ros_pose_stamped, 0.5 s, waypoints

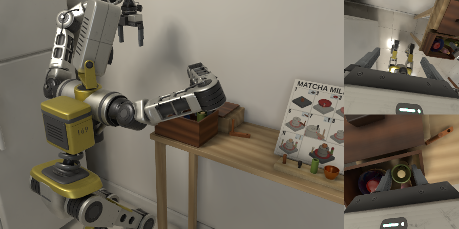R 400 -280 96, 27 1 -96, 6 -100 1, 53. L 367 91 357, 0 0 -100, 0 -100 0, 110. Base. Camera -777 -1082 733, 70 58 -41, 63 -77 -1
right_pose: {position: {x: 0.3999, y: -0.2802, z: 0.0960}, orientation: {x: -0.990, y: -0.030, z: -0.137, w: 0.001}}
right_gripper: {position: 0.0532}
left_pose: {position: {x: 0.3670, y: 0.0913, z: 0.3574}, orientation: {x: 1.000, y: 0.000, z: 0.000, w: 0.000}}
left_gripper: {position: 0.1100}
base: {forward: 0.0000, left: 0.0000, turn_left: 0.000}

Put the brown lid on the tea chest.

right_pose: {position: {x: 0.4026, y: -0.2800, z: 0.1271}, orientation: {x: -0.990, y: -0.030, z: -0.137, w: 0.001}}
right_gripper: {position: 0.0534}
left_pose: {position: {x: 0.3672, y: 0.0912, z: 0.3574}, orientation: {x: 1.000, y: 0.000, z: 0.000, w: 0.000}}
base: {forward: 0.0002, left: 0.0000, turn_left: 0.000}
